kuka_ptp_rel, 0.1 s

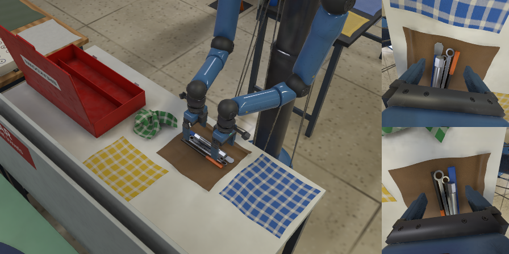R joints -21 6 91 0 -97 -69, 446 -71 74, 0 0 -100, -100 -1 0, 94. L joints -20 5 92 0 -97 -70, 447 81 75, 0 0 -100, 100 0 0, 94. Torso joints 828. Base. Camera 1336 678 1305, -52 -45 -72, -68 74 3

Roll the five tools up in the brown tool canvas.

R: PTP_REL {A1 -0.69, A2 0.39, A3 -2.27, A4 0.00, A5 1.88, A6 0.68}
R: GRIP(94.0)
L: PTP_REL {A1 -0.71, A2 0.40, A3 -2.24, A4 -0.01, A5 1.84, A6 0.71}
